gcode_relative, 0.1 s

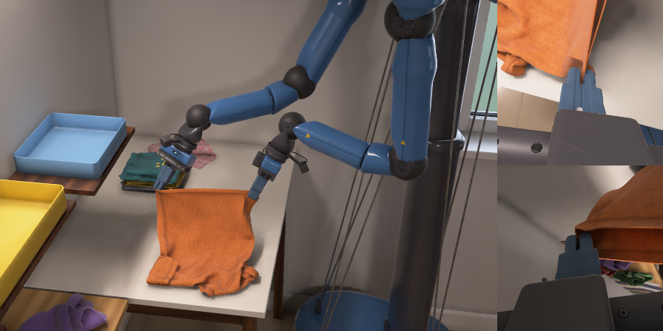R 673 9 169, 54 27 -80, -75 58 -31, 2. L 414 79 170, 47 10 -88, -19 -96 -21, 3. Base. Camera 602 1695 1232, -9 -85 -51, -99 10 0

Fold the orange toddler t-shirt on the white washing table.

T1 G91 G1 X-2.4 Y-11.7 Z-10.4 A-0.2 B0.7 C0.1 S0.6
T2 G91 G1 X-2.6 Y-12.0 Z-10.3 A-0.6 B1.1 C-0.1 S1.1
